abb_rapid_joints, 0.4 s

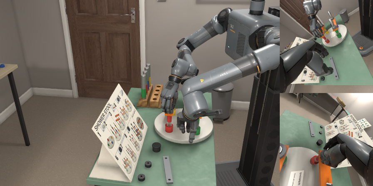R joints 43 33 -70 112 25 -63 46, 478 77 164, -1 0 -100, 74 67 0, 29, tips 16 25 123, 26 70 124, 6 72 124, -14 43 56. L joints 82 91 -103 90 147 -64 -98, 485 400 232, 1 0 -100, 0 100 0, 49, tips 17 -14 123, 27 -79 125, 6 -79 125, -13 -40 67. Torso joints 718. Base. Camera 801 1314 916, -12 -88 -46, -99 15 -3
T_ROB_R: MoveAbsJ [42.8,33.0,-70.3,111.8,25.4,-62.6,45.5], vmax, fine, tool0;
T_ROB_R: g_MoveTo 28.9;
T_ROB_R: Set_thumb [16.5,25.2,122.8];
T_ROB_R: Set_index [25.6,69.5,124.2];
T_ROB_R: Set_middle [5.6,71.8,124.2];
T_ROB_R: Set_ring [-13.5,42.6,56.1];
T_ROB_L: MoveAbsJ [82.5,91.0,-103.3,90.3,146.5,-64.4,-98.0], vmax, fine, tool0;
T_ROB_L: g_MoveTo 48.8;
T_ROB_L: Set_thumb [17.1,-14.0,123.4];
T_ROB_L: Set_index [26.5,-79.3,124.6];
T_ROB_L: Set_middle [5.6,-79.3,124.6];
T_ROB_L: Set_ring [-13.1,-40.4,66.9];
Set_torso [718.0];
Set_base [0.0,0.0,0.0];

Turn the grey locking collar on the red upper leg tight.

T_ROB_R: MoveAbsJ [39.8,28.0,-69.9,110.4,15.2,-72.8,59.3], vmax, fine, tool0;
T_ROB_R: g_MoveTo 13.9;
T_ROB_R: Set_thumb [19.5,53.1,113.8];
T_ROB_R: Set_index [24.6,57.5,121.2];
T_ROB_R: Set_middle [5.6,56.7,119.1];
T_ROB_R: Set_ring [-13.4,42.6,56.0];
T_ROB_L: MoveAbsJ [82.4,90.9,-103.3,90.2,146.6,-64.4,-98.0], vmax, fine, tool0;
T_ROB_L: g_MoveTo 49.1;
T_ROB_L: Set_thumb [17.0,-14.1,123.4];
T_ROB_L: Set_index [26.8,-79.6,124.5];
T_ROB_L: Set_middle [5.6,-79.4,124.5];
T_ROB_L: Set_ring [-13.2,-40.4,67.0];
